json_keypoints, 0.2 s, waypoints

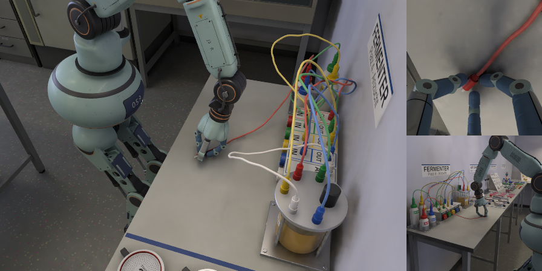R 383 -166 17, -25 -13 -96, 81 -57 -14, 23, tips 0 -20 147, 16 9 145, -17 10 147. Base. Camera 602 -827 756, -23 69 -69, 95 31 -1
{"arm": {"points": [413.9, -150.5, 131.7, 366.0, -153.5, 19.6, 400.7, -177.8, 13.6], "thumb": [0.0, -20.1, 146.6], "index": [15.6, 8.9, 144.7], "middle": [-17.4, 10.2, 146.8]}, "base": [0.0, 0.0, 0.000]}

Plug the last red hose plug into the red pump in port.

{"arm": {"points": [413.0, -151.2, 117.7, 365.9, -154.1, 5.5, 398.9, -177.8, -0.3], "thumb": [0.0, -20.1, 146.7], "index": [18.8, 10.7, 146.7], "middle": [-12.4, 7.2, 146.8]}, "base": [0.0, -0.1, 0.000]}
